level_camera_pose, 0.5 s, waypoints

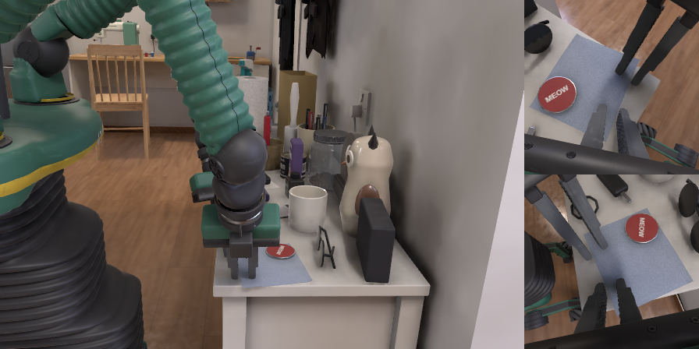R -20 381 660, 2 88 47, 100 -3 2, 17. L -37 380 733, 23 88 -42, -91 4 -42, 17. Base. Camera 397, 1 31 95, 100 -3 0
R495595415502588547600497502017 L491595433523588458409504458017 B500500500

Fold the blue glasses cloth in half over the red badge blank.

R496596415502588547600497502008 L492596433522588459409503458006
